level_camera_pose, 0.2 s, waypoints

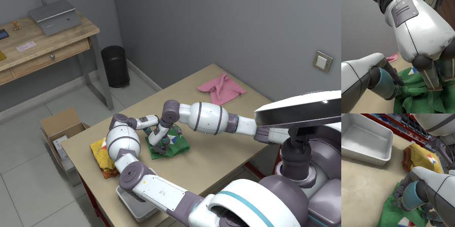R -97 1252 1014, 25 96 12, -94 27 -21, 0, tips 21 50 153, 30 68 155, 6 63 154. L -132 1252 1128, 31 93 21, -78 38 -51, 0, tips 19 -47 153, 32 -60 154, 6 -64 154. Base. Camera 1307, -4 70 71, 100 5 0
R476813503525596512406527479000t500500500i500500500m500500500 L467813532531593521422538449000t500500500i500500500m500500500 B500500500

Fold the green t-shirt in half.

R476813504t503527488i499483493m501492496 Lt505474490i496517492m501508496
